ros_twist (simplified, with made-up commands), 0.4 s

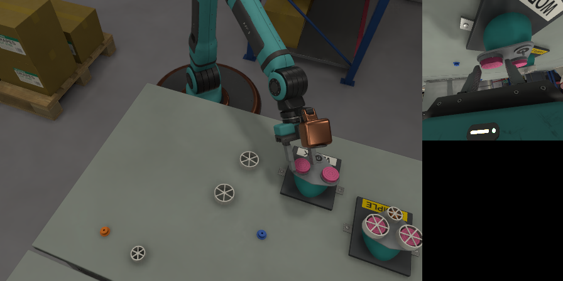R 708 364 89, 65 30 -70, -41 91 0, 53. Camera 1244 164 884, -59 -6 -80, -11 99 0

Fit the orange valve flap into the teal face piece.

twist: {linear: {x: 0.046, y: -0.127, z: 0.068}, angular: {x: 0.00, y: 0.00, z: -0.11}}
gripper: {position: 0.053}
